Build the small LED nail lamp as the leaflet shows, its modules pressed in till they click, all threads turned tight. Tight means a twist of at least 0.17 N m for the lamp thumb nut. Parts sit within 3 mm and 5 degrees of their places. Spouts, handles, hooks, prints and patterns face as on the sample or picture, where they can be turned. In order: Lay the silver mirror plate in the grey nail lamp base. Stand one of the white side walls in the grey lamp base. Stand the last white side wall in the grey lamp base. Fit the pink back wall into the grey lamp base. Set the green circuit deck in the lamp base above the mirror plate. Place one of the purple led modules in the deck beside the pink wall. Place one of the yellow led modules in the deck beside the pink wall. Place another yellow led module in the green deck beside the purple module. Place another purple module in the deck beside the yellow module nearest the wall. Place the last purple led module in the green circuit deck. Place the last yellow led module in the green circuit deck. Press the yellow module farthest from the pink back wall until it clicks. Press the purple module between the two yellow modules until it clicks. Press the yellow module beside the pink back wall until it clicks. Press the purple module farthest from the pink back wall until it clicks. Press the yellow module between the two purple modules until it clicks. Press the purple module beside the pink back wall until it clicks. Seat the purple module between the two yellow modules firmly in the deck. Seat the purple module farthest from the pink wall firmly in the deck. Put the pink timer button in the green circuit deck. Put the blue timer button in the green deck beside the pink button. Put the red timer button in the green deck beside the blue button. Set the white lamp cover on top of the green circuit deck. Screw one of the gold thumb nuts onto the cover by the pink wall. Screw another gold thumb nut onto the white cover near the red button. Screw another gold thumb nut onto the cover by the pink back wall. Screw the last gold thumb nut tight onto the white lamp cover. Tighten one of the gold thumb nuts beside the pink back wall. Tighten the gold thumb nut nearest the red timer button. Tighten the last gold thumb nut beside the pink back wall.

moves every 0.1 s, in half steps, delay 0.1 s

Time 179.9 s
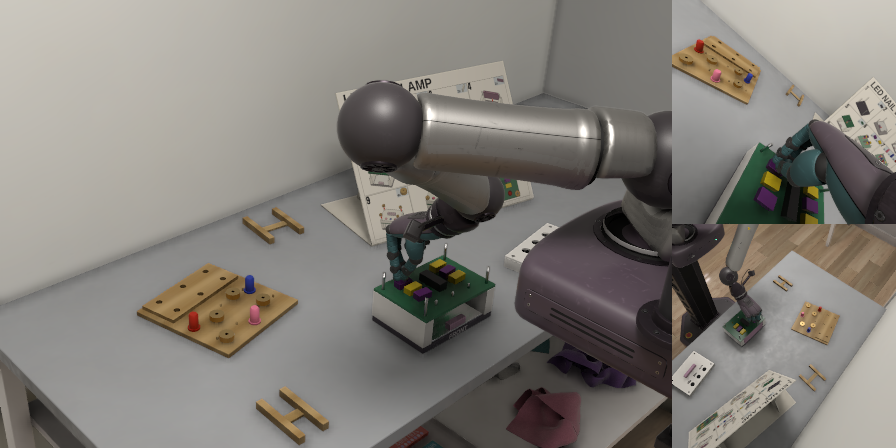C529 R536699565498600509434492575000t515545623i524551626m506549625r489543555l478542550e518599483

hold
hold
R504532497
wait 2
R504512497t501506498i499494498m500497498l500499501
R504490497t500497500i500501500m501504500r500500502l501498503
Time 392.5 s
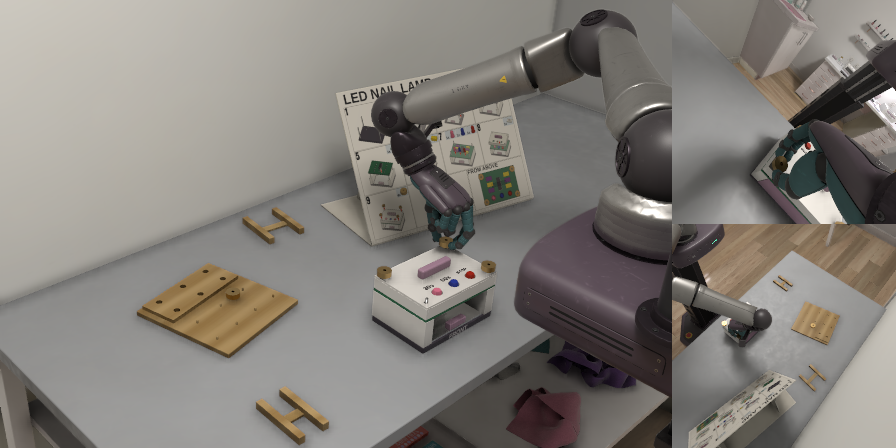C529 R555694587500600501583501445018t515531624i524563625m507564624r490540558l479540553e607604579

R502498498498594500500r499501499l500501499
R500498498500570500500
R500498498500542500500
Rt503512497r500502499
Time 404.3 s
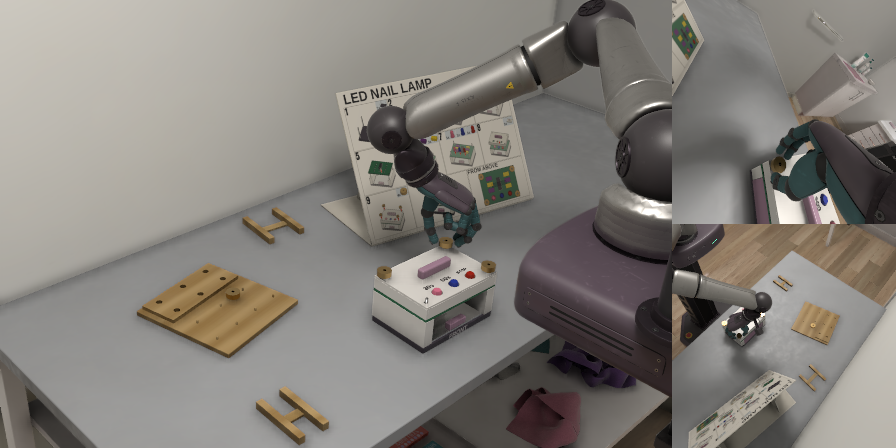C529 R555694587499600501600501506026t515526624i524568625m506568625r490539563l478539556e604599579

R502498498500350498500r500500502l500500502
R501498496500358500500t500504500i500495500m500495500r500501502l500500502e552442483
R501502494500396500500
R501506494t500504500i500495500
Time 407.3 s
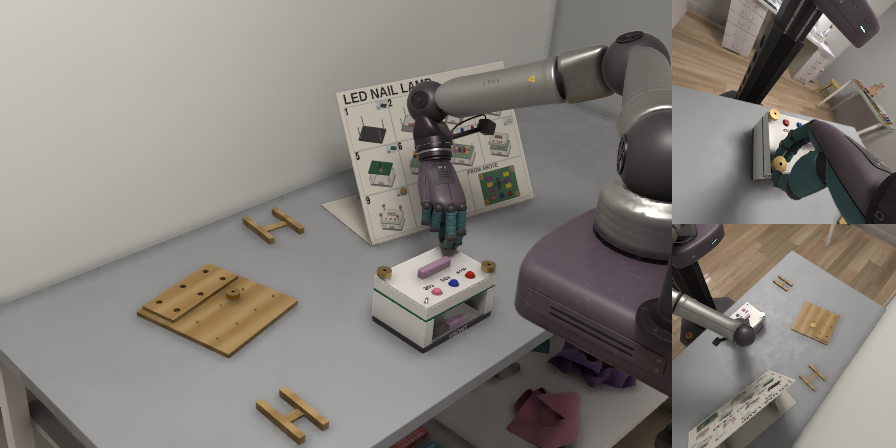C529 R555695587500600500521500402019t515529624i524563625m506563625r490542556l478542551e619611578

R499494496500390500500e434484507
R499496496500364500500i500502500m500502500
R500498498502354500500i500501500m500501500r500499502l500499501e421440502
R500498498502350498500r500497503l501498505
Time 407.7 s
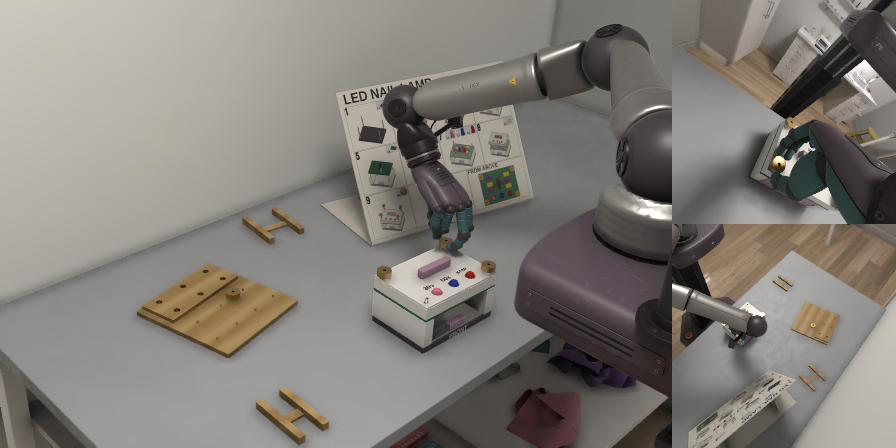C529 R555694587499600500571501430025t515526624i524567625m506567625r490542556l478542551e611608579

R502496500502350498500i500501500m500501500r500499506l500498503
R502498498500350498500r500499504l501498506
R502496498500350498500r500500503
R502498498500350498500r500500502l501499504e512442489
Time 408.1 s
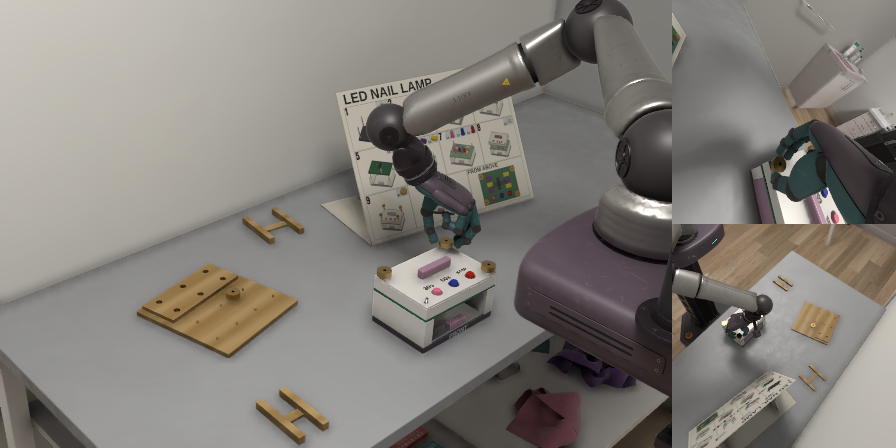C529 R555694587499600500600501506026t515526624i524568625m506567625r490540562l478539556e603598579

R502498498502350498500r500500502
R502498498502350500500r500500502
R501500496502374500500t500504500i500495500m500496500r500500503l500500501e546450485
R501504494500420500500
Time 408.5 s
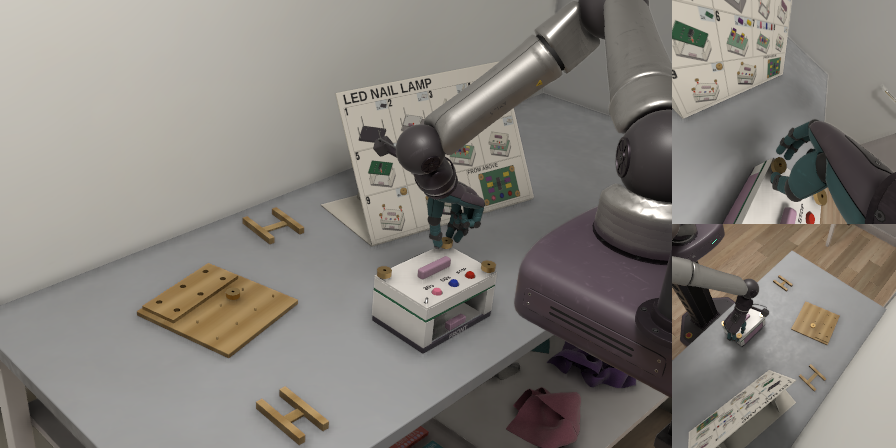C529 R555694588500600500563500578026t515526624i524568625m506567625r490540564l479539559e606587577

R501506496500462500500i500495500m500496500
Rt500499500i500499500m500501500
R500502500500522500500t500503499i499498499m500499499r500500499l500500499
R500500500500568500500t500508498i499496499m500497499r500500497l501500497
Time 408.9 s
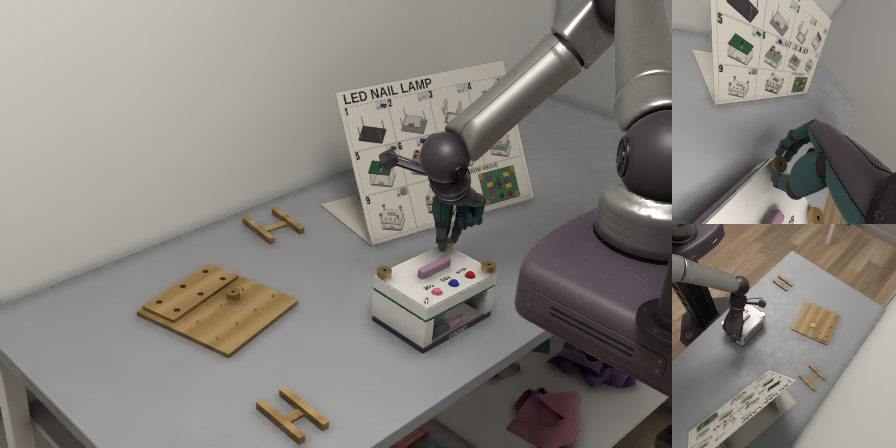C529 R555695587500600500542500591020t515529624i524564626m506564625r490540566l479539560e610584576

R498500500500612500500t500506498i499497499m500498499e454552515
R500500498500636500500t501505499r500500497
R500500498500646500500t502507499m500498500r500500497l500500497e468568515
R502498498500650500500t503508498i500497499m500497499
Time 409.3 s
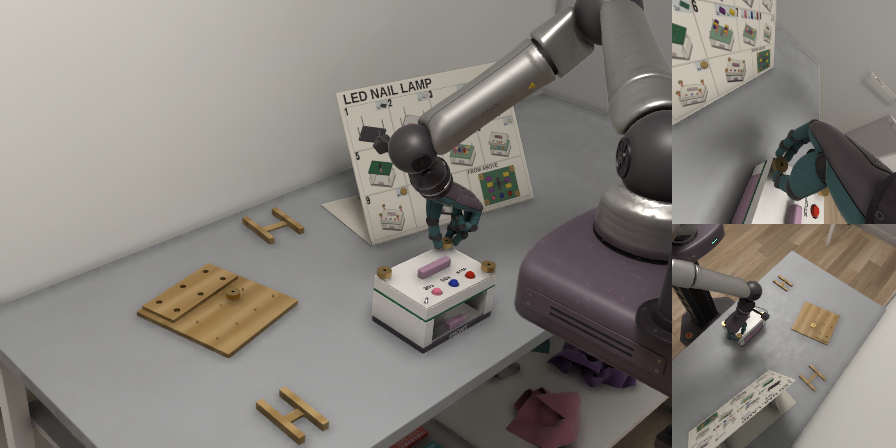C529 R555695587499600500585500553019t514529624i523563625m506564624r491540563l479539557e605590577

R501498496498652500500t503509498i500496499m500496499r500500497
R502500498498652500500t504510498r500500497l501501498e512560508
R502498498498652500500t503511497i499495498m500495498l501501498
R502498498498650500500i499494498r499501498l500501498
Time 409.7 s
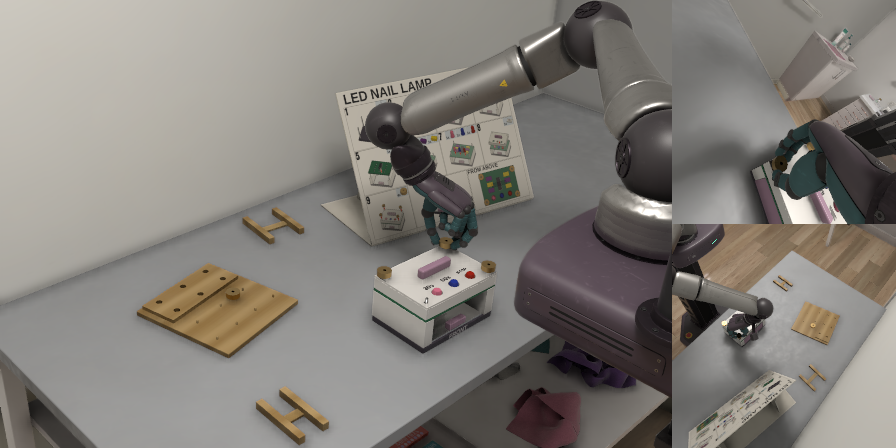C529 R555695587499600501596501473018t515530624i524563625m506563624r491540559l479539554e603600579

R502498498498650500500t502512497i499493498m500494498r499501498
R502498498498650500500e577538497
R502496498498626500500t501506498i499497499m500498499
R500492498498582500500t500501500i500501500m500501500r501499501
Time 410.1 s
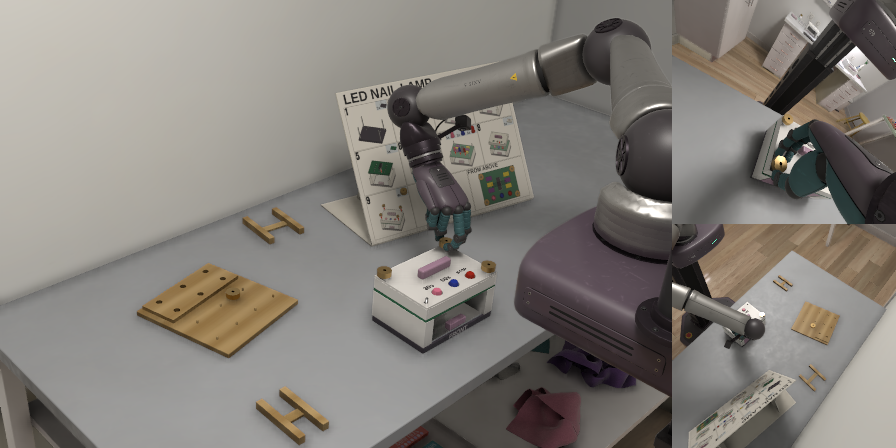C529 R555695587500600501545501411017t515530624i524562625m506562624r490541557l479540552e611606579

R500492498498514500500t500498500i500503500m500503500
R497492496500444500500i500503500m500503500
R499496496500392500500
R499496496502364500500m500501500
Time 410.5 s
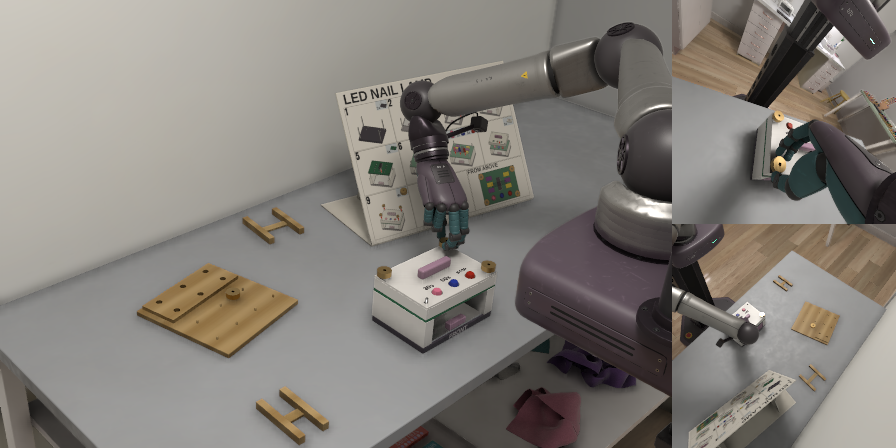C529 R555694587500600500540500408023t515528624i524565625m506565624r491540558l479540552e616607579

R500498498502354500500e433468501
R502498498502350500500
R502498498500350498500t500499500i500501500m500501500r499500503l500499503
R502496498502350498500e480450494
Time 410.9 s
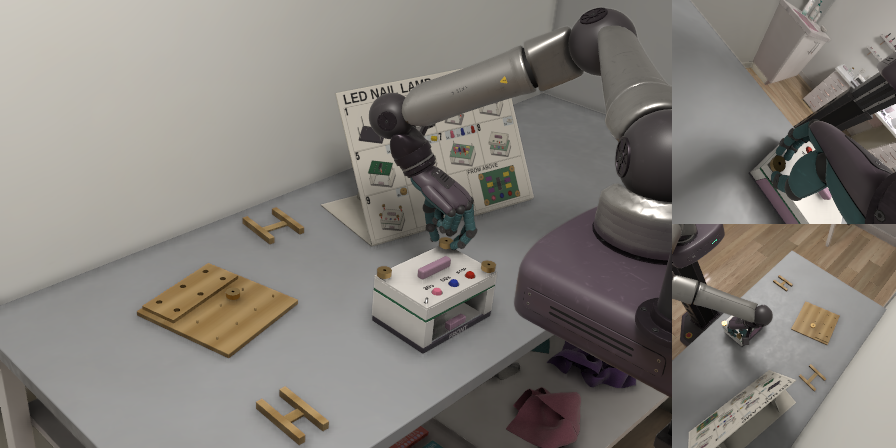C529 R555694587499600501589501455023t515528624i524566625m506566624r491540558l479540552e605602579

R500496498502350498500i500501501m500501501r499500503
R500498498502350498500t500499501i500501501m500501501r500500502l500501503
R502498498502350498500t500499500r500500502l500500503e528440488
R502498498500350498500t500499500r500500502l500500503
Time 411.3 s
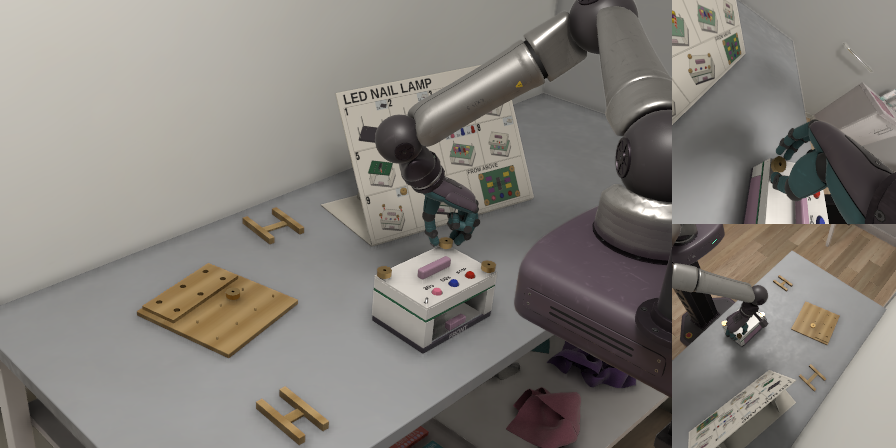C529 R555694587499600500589501546026t515526624i524567626m506567625r490539562l478540556e603593578

R501500496500374498500t500506500i500494500m500495500r500501504l501499503
R501504496500420500500t500505500
R501506496500462500500m500495500
Rt500502499i499498499m500499499
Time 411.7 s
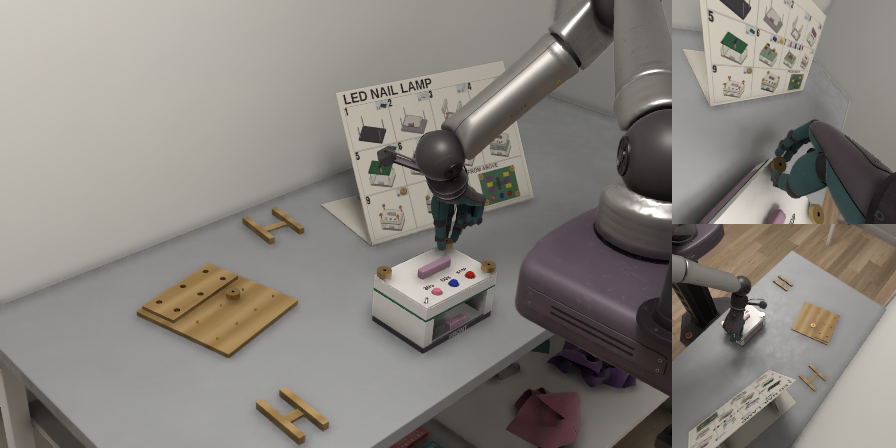C529 R555694587500600500544500590020t516529625i524564626m506564626r490540566l479539560e609585576

R500504498500522500500t500507498i499495498m500497498r500500498l500501498e493518506
R500502500500570502500t500512496i499493497m500495497r500500497l500500497
R500502500500612502500t500513496l501500497
R500500498500638500500r500500497l501500497e454564515
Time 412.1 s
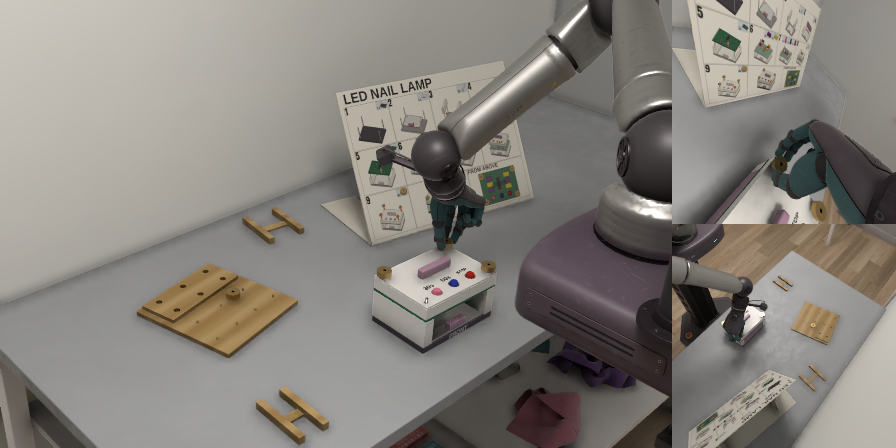C529 R555695587499600500558500581018t514530624i524562625m506563624r490540564l479539558e609586576

R502500498500648500500t503513497i499495499r500500497
R501500496498652498500t504513497m499495499l500500498
R501500496498652500500t505512497m499494499r500500497l500500498e494564509
R501500496498652500500
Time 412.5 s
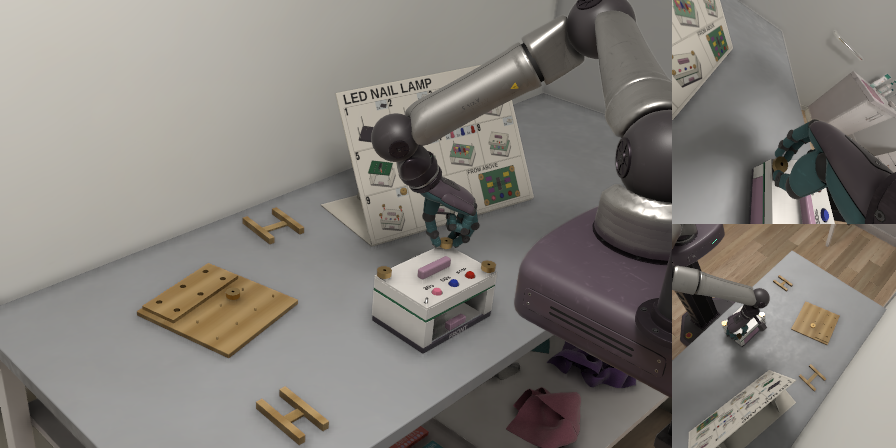C529 R555695588499600501597501526017t513531624i524562625m506564624r490540561l479539555e603595578

R501500496498652500500i498494498m500494498r500501497l500501498
R501500496498654500500e544554503
R502500498498646500500
R502500498496630501500i499493498r499501498l500501499
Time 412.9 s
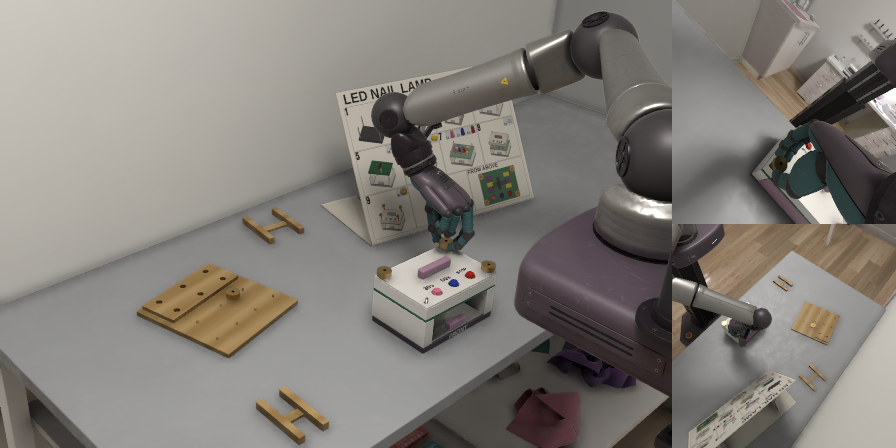C529 R555695587499600501578502438017t516530624i524563625m506563625r490541558l479540553e606604579

R500500498496608501500
R500500498498584500500
R499500496498560500500r500501499l500501499
hold
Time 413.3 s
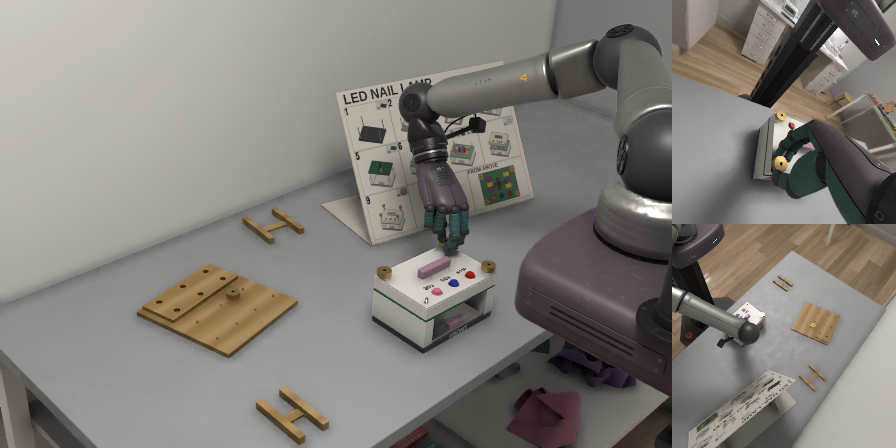C529 R555695587500600501532501405017t515530624i524562625m506563625r490542557l478541552e615608579

hold
hold
hold
R500500498500502500500
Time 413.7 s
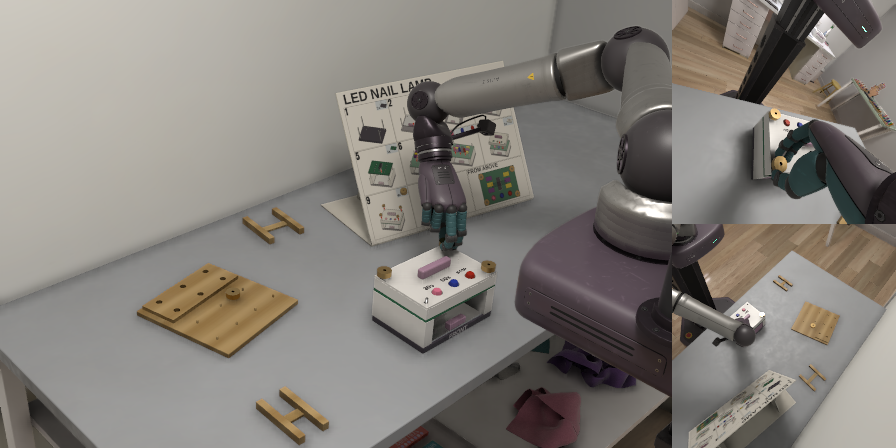C529 R555695587500600500522500402017t516530624i524562625m506563625r490542556l478542551e618609578

R500498498t501510498i499495499m500497499r500501500
R499496496t500503500i500498500m500499500r500501500
R499492496500494500500t500499500i500501500m500501500r500499500
R499494496500454500500t500497500i500503500m500503500r500499500
R499494496500410500500i500503500m500503500e440492508
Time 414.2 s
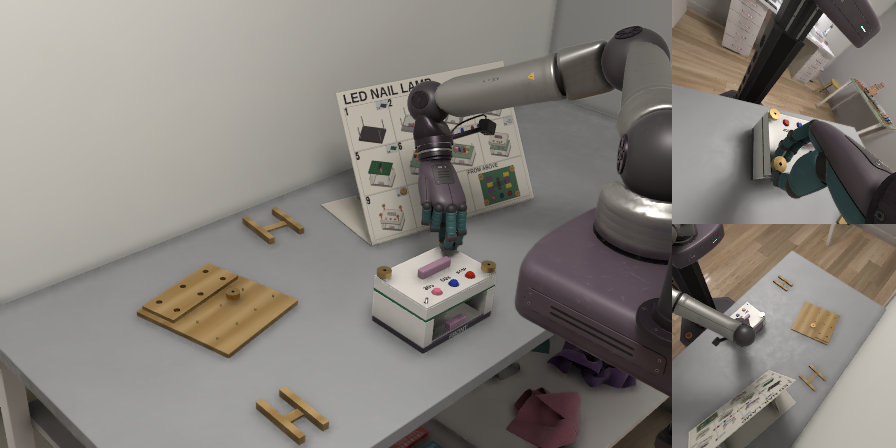C529 R555695587500600500521500402019t516529625i524563626m506563625r490543556l478542551e618609578

R499496496502374500500
R499498496502358498500t500499500m500501500
R499498496502352498500i500502500m500501500r500498502l500499501
R500498498502350498500m500501500r500499506l501498505e454456497
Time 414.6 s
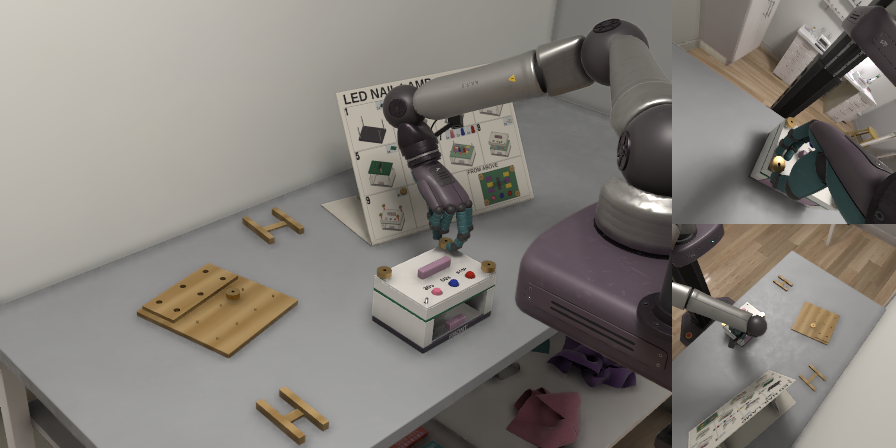C529 R555694587499600500564501423024t516527624i524566626m506566625r490542556l478542551e609606579

R502496498500350498500i499502500m500501500r500499505l500498504
R502498498502350498500m500501500r500500504l501498504
R502496498502350498500t499499500r500500502l500499504e504442491
R502496498502350498500r500500502
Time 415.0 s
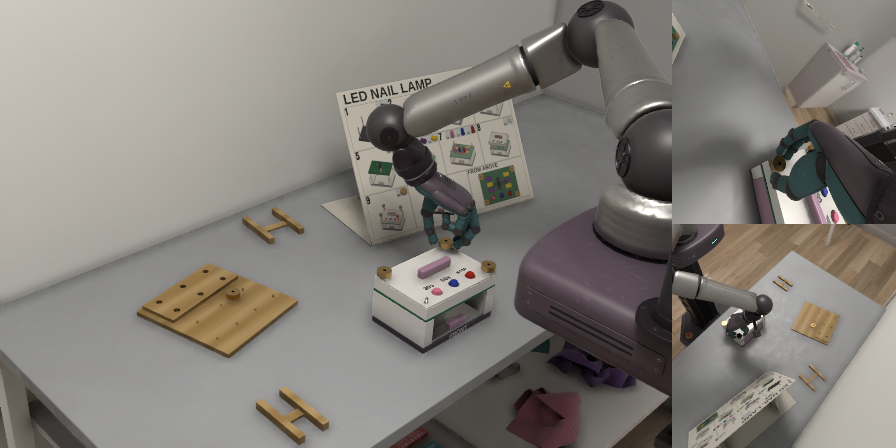C529 R555694587499600500600501506026t516526624i524568626m506567625r490540561l478539555e604598579

R502498498500350498500r500500502e536442487
R502498498500358498500t500505500i500494500m500496500r500500503l501500502
R503502495500396498500
R501506496502440500500t500505500i500494500m500496500
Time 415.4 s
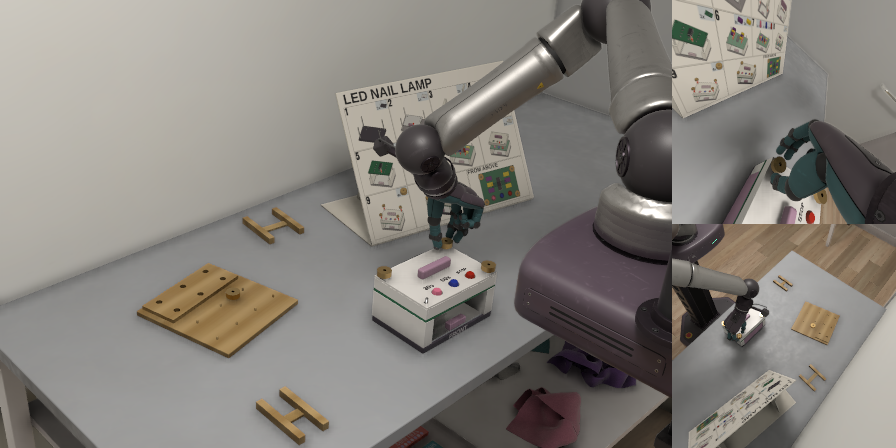C529 R555694587500600500563500577026t515526624i523567626m506567625r490540564l478539559e608588577

Rt500502499i500498499m501500500
R500504498500500500500t500505498i500496498m500499499r500500499l500501499
R500502498500546500500t501510497i499494498m500496498r500500497l500500497e479524508
R498500500500592502500
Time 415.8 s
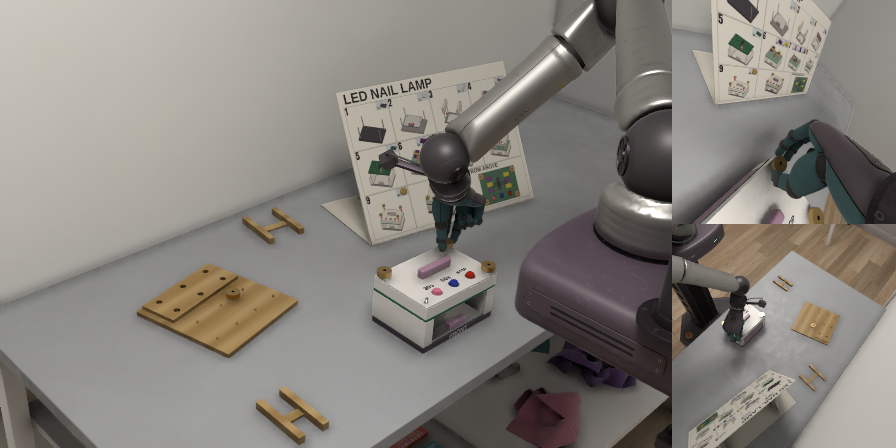C529 R555695587500600500542500591019t515530624i524564625m507564625r490540565l479539560e611585576

R498500500500626500500t501507498i499495499m500497499r500500497l501500497e458564517
R500500498500642500500t502508498r500500497l501501497
R502500498498648500500t503510498i499495499m500496499
R502500498498652500500t504512497r500500497l500500498
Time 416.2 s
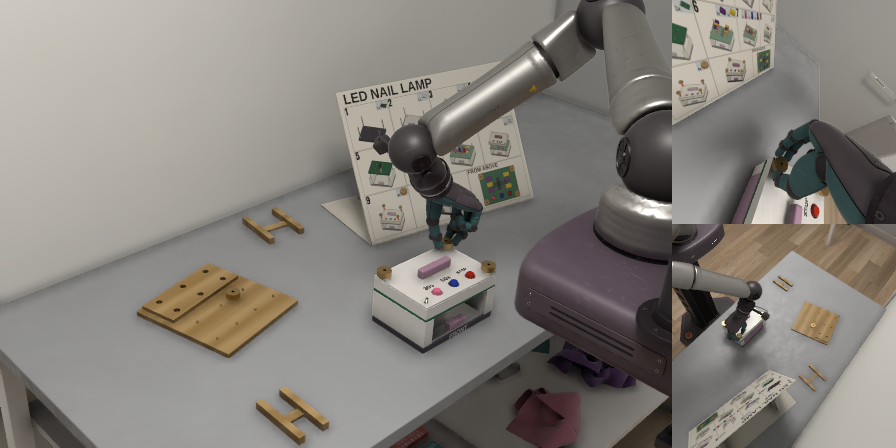C529 R555695587499600501584500554018t513530624i524563625m506564624r490540562l479539556e605593578

R502500498498652500500i499494498m500495498r500500497l500500498e506562507
R502500498498652500500l500500498
R502500498498652500500r500501498l500501498
R502500498498648500500
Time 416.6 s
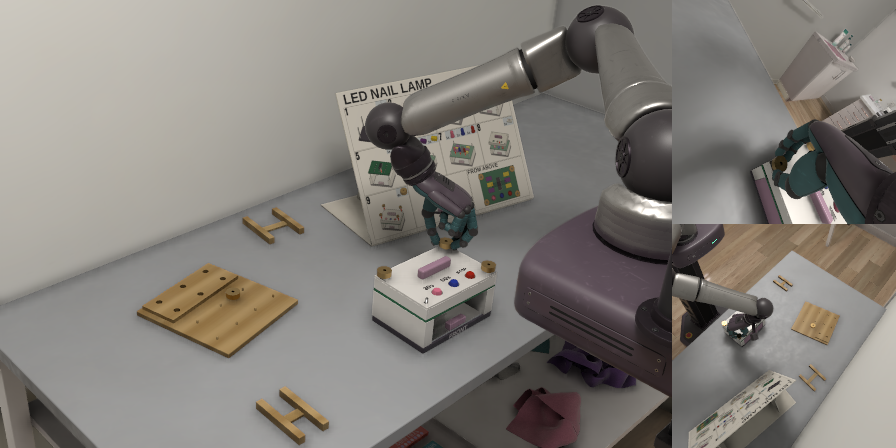C529 R555695587499600501599501484017t515531624i524563625m507563624r491540559l479540554e604603579

R502498498498630500500
R502498498498608500500m499496499r499501499l500501499e556530497
R502498498498582500500
R502500498498562500500
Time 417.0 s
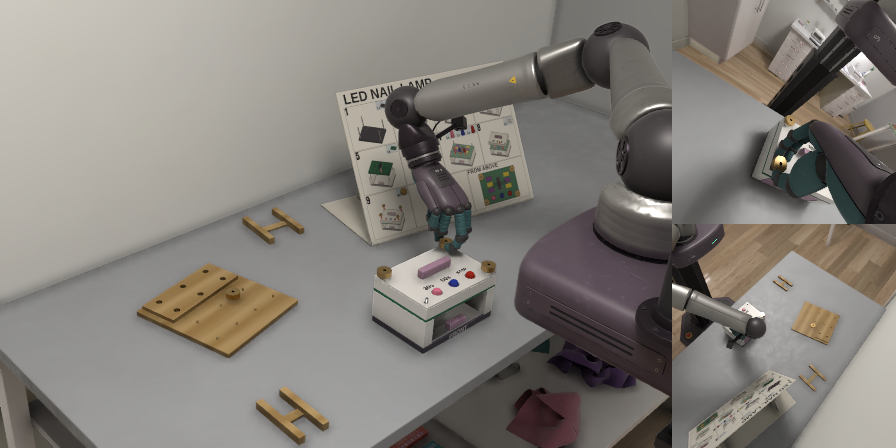C529 R555695587500600501553501415017t515530624i524563625m506563624r490541557l479541552e612608579

R502500498500546500500r500501499l500501499
R502498498500534500500
hold
R501500496500510500500
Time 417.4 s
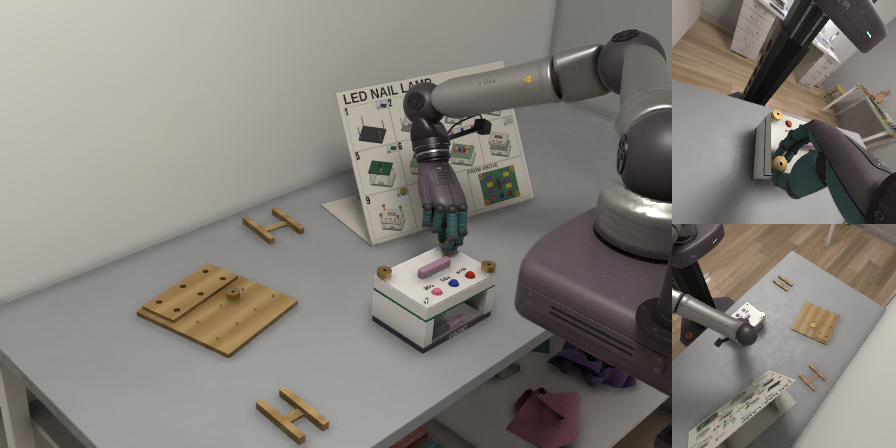C529 R555695587500600500525500403017t515530624i524563625m506563624r490542556l478542551e618610579

hold
hold
hold
R499496496t502510498i499496499m500498499
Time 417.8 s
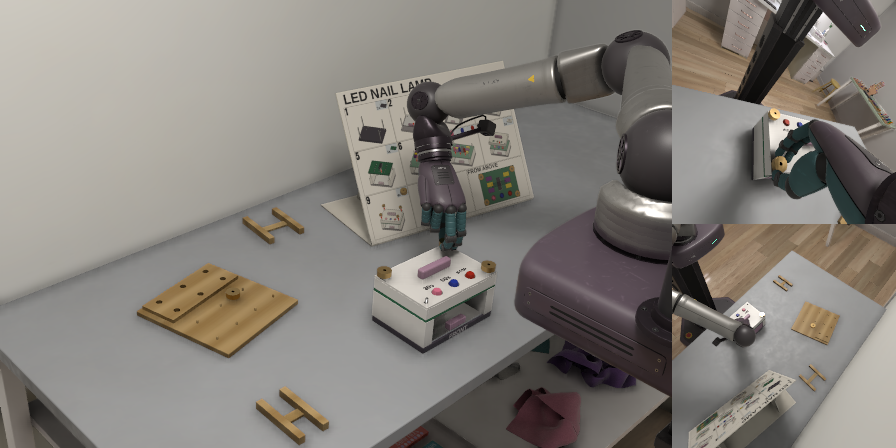C529 R555695587500600500521500402017t515530624i524562625m506563624r490542556l478542551e619610578

R499492496500492502500t501503500i500499500m500499500
R497492496500452502500t500499500i500501500m500501500
R499494496500408500500t500497500i500503500m500503500
R499496496502374500500
R499496496502358498500i500502500e427472504
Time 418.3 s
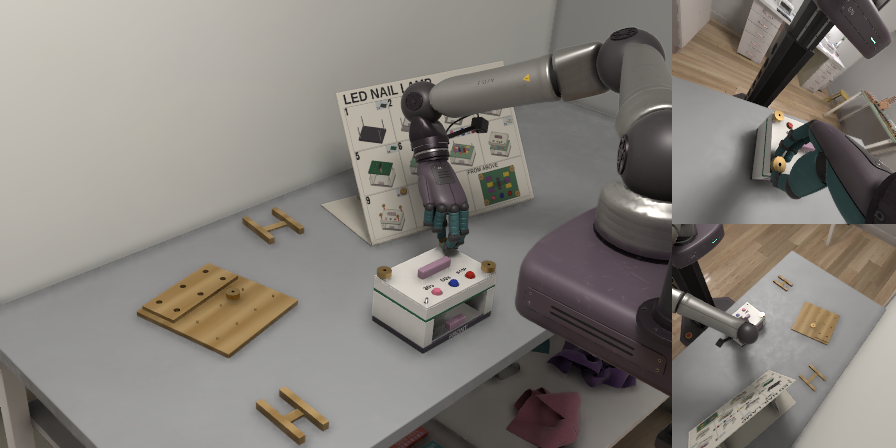C529 R555694587499600500540501408021t516528625i524564625m506564624r490542556l478542551e615609579

R500496498502350498500i500502500m500501500
R502496498502350498500m500502501r500498503l500499501
R502498498500350498500r500498506l501498505
R502498498500350498500t500499500i500501500r500499505l500498504e489446494
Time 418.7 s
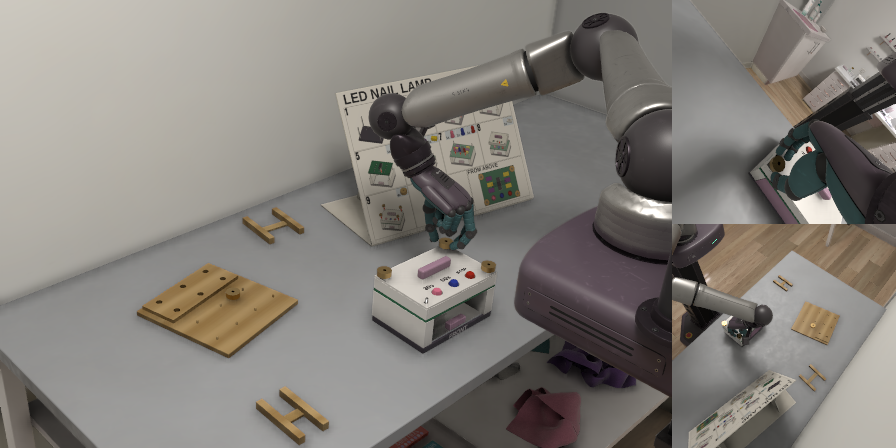C529 R555694587499600501594501465025t515527624i524567625m506566625r490542556l478542551e606603579

R502498498502350498500r500500503l501498506
R502498498502350498500r500501504e520440490
R502498498502350498500l501499504
R502498498500358498500t500505500i500496500m501495500r500499504e550440484
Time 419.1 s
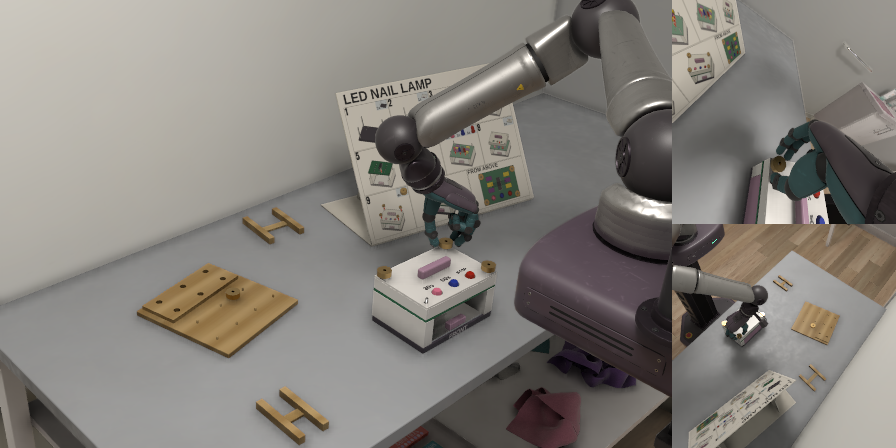C529 R555694587499600500593501536026t515526624i524567625m506567625r490541561l478539556e605594578

R501502496500396500500
R501504496500440500500t500505500i500495500m500495500
Rt500502499i499500500m500499499
R500504498500500500500t500507498i499497499m500497498r500501499l500501499
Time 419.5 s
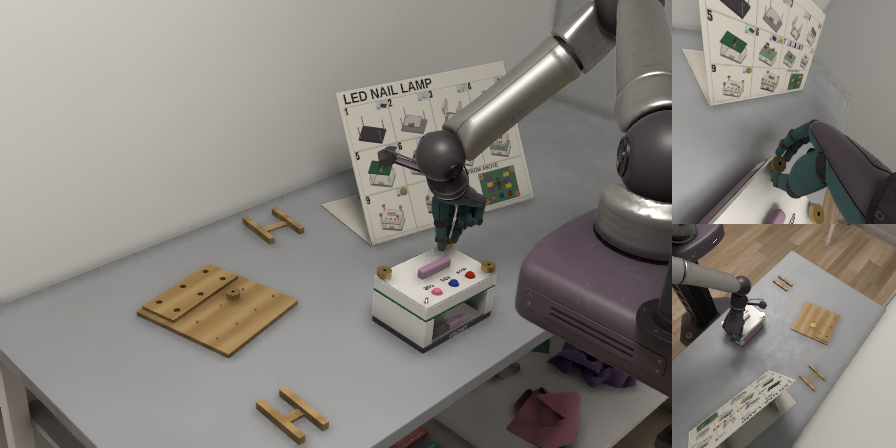C529 R556694587500600500544500590020t516529625i524565625m507564626r490540566l479539559e611586576

R498502498500546500500t500511496i499495498m500495497r500500497l500500497
R498502500500592500500t501512497i499494498m500494498l501500497e460548514
R498502500500626500500i499494498r500500497l501500497
R500500498500644500500t503512497r500500497l501501497
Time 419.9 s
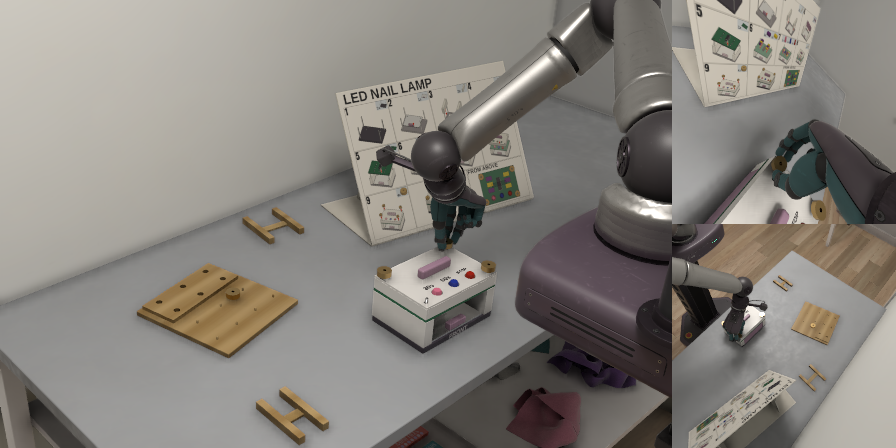C529 R555695587500600500558500581018t514530624i523564625m506563624r490540564l479539557e609589577

R500500498500650500500r500500497e474566511
R500500498500652500500r500500497l500500498
R500500498498652500500r500500497l500500498
R502500498498652500500e519558504
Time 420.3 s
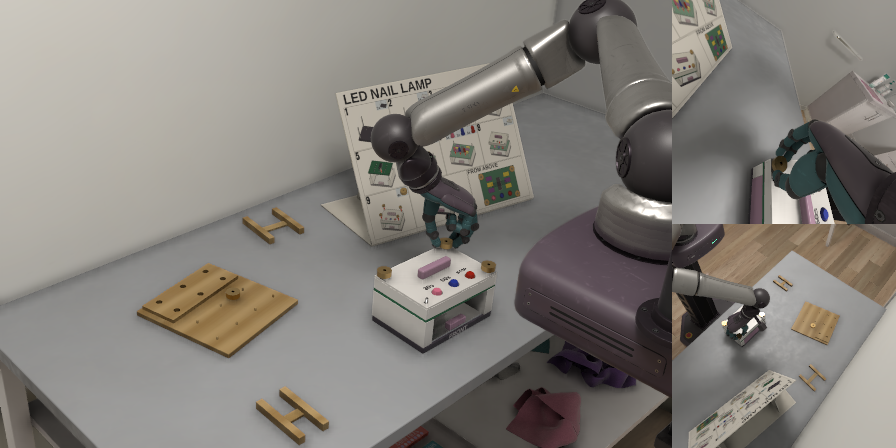C529 R555695587499600501599501515018t514530624i523563625m507563625r490540560l479540554e604599579

R502500498498652500500
R502500498498648500500r499501498l500501499
R502500498498630500500e555538499
R502500498498610500500
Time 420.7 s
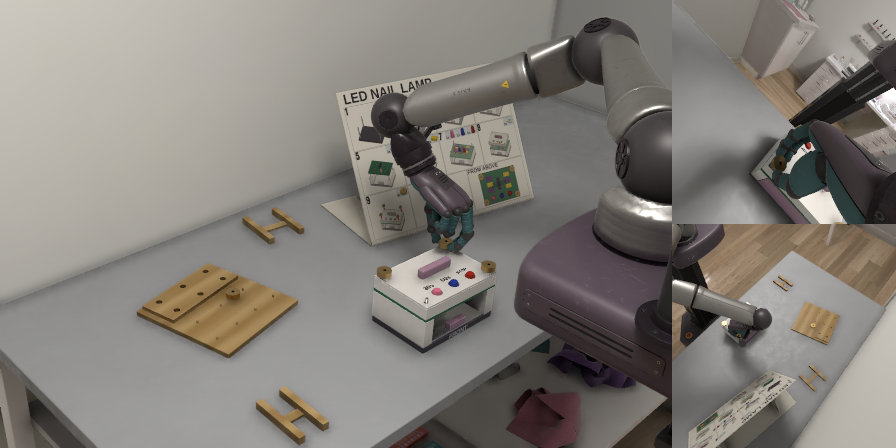C529 R555695587499600501578501437018t515530624i523564625m507563625r490540558l479540552e608607579

R502500498498584500500
R502500498498564500500r500502499l500501499
R502500498498546500500
R502500498500536500500
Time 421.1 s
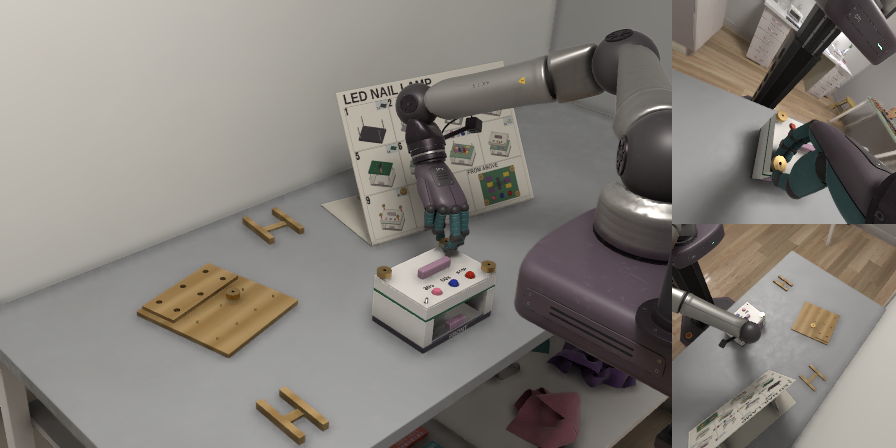C529 R555695587500600500536501407018t515530624i523564625m507562624r490541557l478541552e616610579

hold
R502500498500512500500
hold
hold
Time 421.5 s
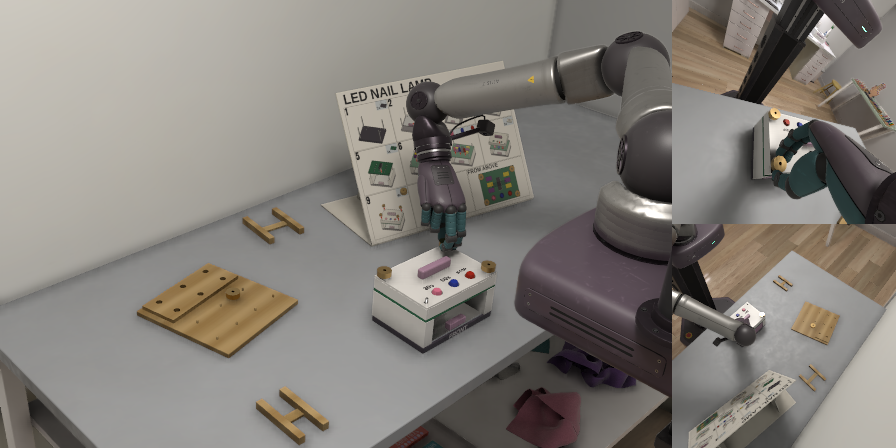C529 R555695587500600500522500402018t515530624i523564625m507562624r490542556l478542551e619611578

R501496496t502510497i500496499m499497499
R499492496500492500500t501503500i500499500m500499500
R499492496500454500500t500499500i500501500m500501500e469496506
R499494496500408500500t500497500i500503500m501503500e440490508
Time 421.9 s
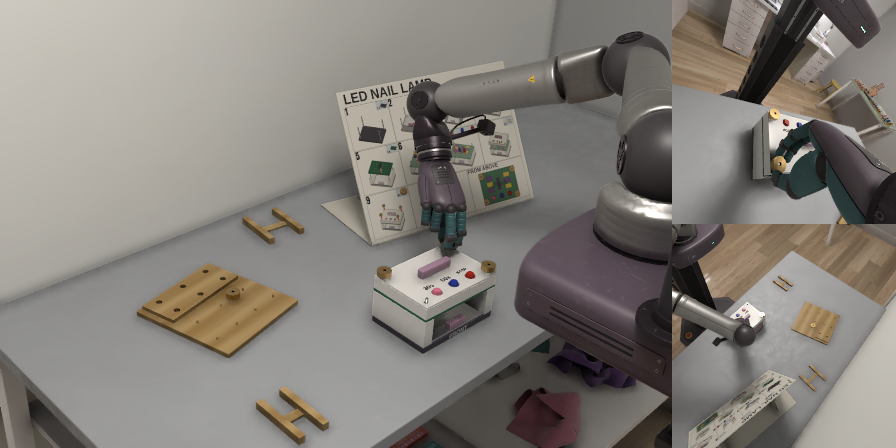C529 R555695587500600500523500403019t515529624i524564625m506563625r490542556l478542551e619611578

R499496496502374500500
R499496496502358500500i500501500m500502500
R500496498502352498500e429438500
R500498498502350498500m500502500r500498503l500499501
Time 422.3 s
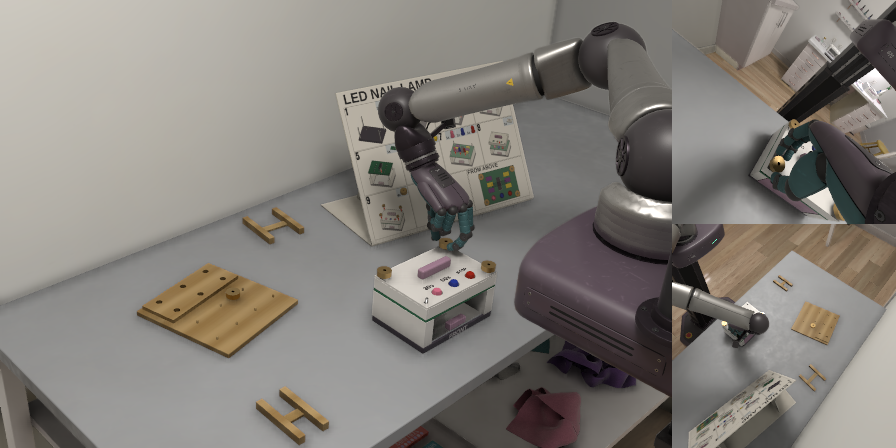C529 R555694587499600501572501430024t515527624i524566625m507565625r490542556l478542551e610608579

R500496498502350498500i500501500r500498506l501498505
R502498498500350498500t500499500r500498506l500499504
R502498498500350498500l500499503
R502498498500350498500r500501503l500500502
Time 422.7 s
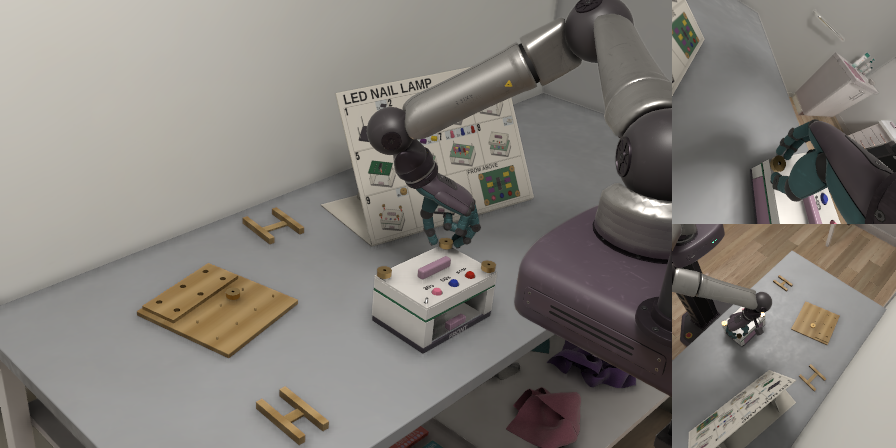C529 R555694587499600500599501516026t515526624i524567625m507567625r490540562l478540555e603597579

R502498498502350498500r500500502e534436485
R501498496502358500500t500504500i500497500m499496500r500500504l501499504
R503502495502396500500
R501504496t500504500r500500502
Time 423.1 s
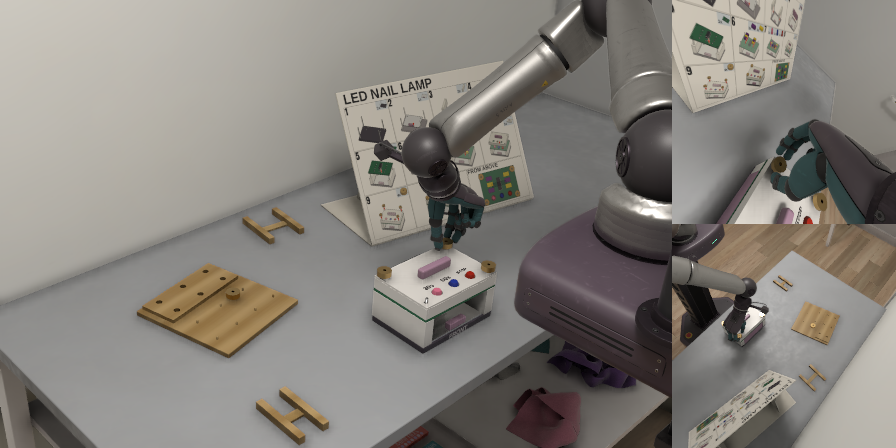C529 R555694587500600500556500583023t515527624i524566625m506566625r490540565l479539558e607587577

R502506498t500504500i500497500m500501500
R500504498500502500500t500501500i500501500m501500500
R500502500500544500500t500506498i499498499m500497499r500500498l500501499e479526508
R498500500500590500500t501510497i499496499m500494498r500500497l501500497
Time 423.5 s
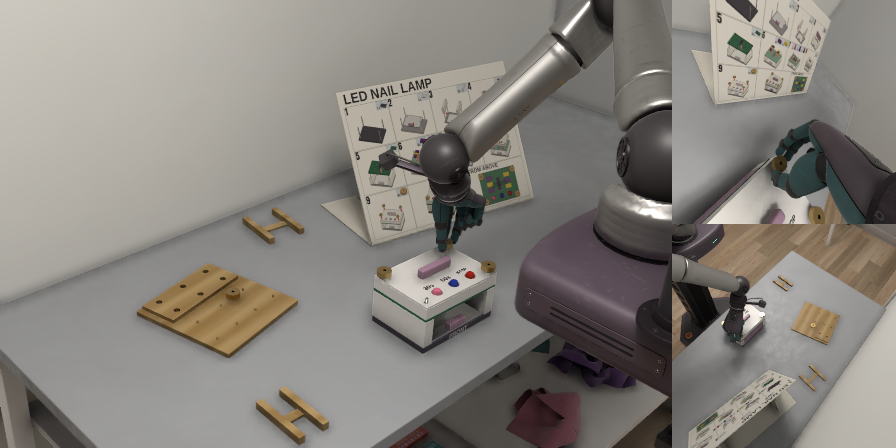C529 R555695587500600500544500590020t515530624i524565625m506565625r490540566l479539559e609584576

R498500500500626500500t501512497i499494499m499494498e458562517
R500500500498644500500m500494498r500500497l501500497
R500498498498650500500t503512497m500494498r500500497
R502498498498652500500t504512497l500500498e490564510
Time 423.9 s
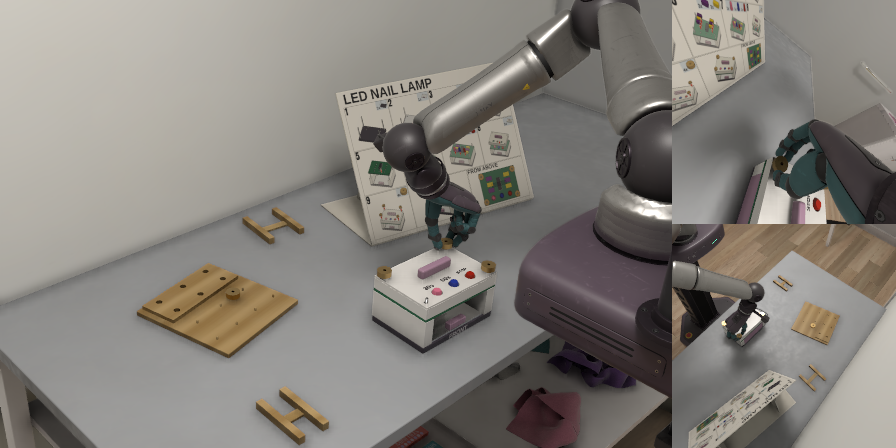C529 R555695587499600500590500545017t513531624i523563625m506563625r490540563l479539556e604592578

R502498498498652500500r500500497l500500498
R502500498498652500500i499495499m500493498l500500498
R502500498498650500500
R502500498498646500500r500501497l500501498e549544502
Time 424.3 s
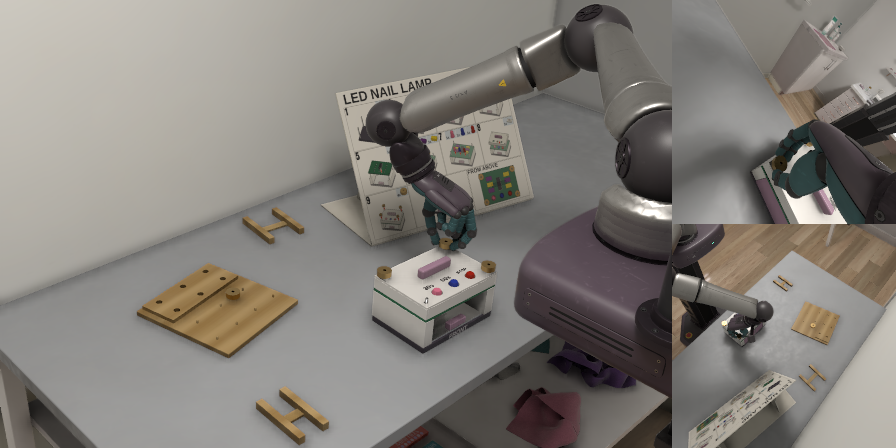C529 R555695587499600501593501463017t515531624i523564625m506563625r490540560l479539554e604601579

R502500498498628500500
R502500498498606500500
R502500498498582500500
R502498498500562500500m499495498r499501499l500501499
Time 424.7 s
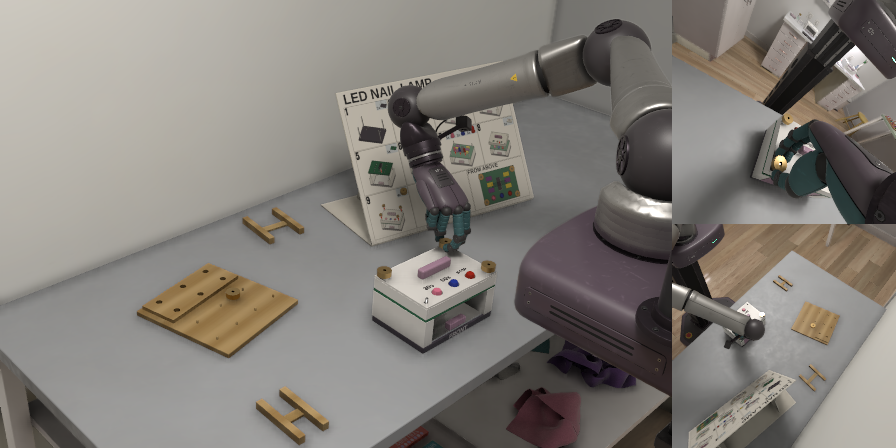C529 R555695587500600500548501412017t516530624i523563625m507562625r490541557l479540552e611607579

R502498498500546500500
R502500498500532500500
R501500496500520500500r500502499l500501500
hold
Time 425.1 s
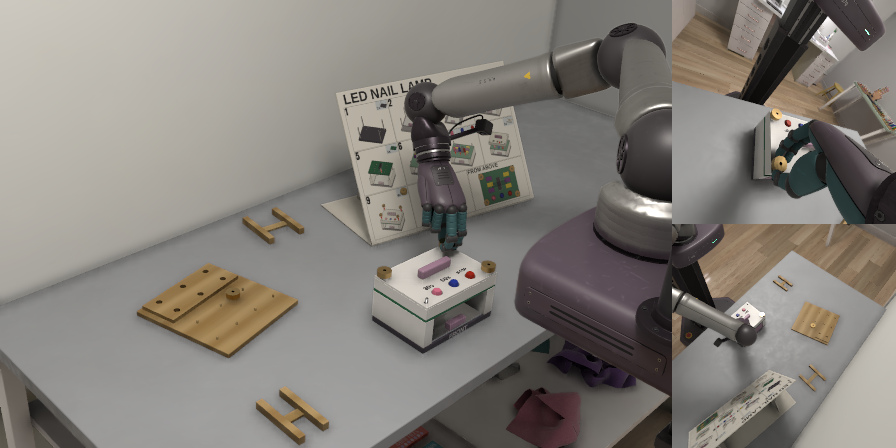C529 R555695587500600500524500403017t515530624i523563625m506562625r490542556l478541551e617608579

hold
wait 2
R499496496t501507498i500498499m500498499
R499492496500492500500t500501500i500500501m500499500
R499492496500454500500t500498500i500502500m500502500e468500504
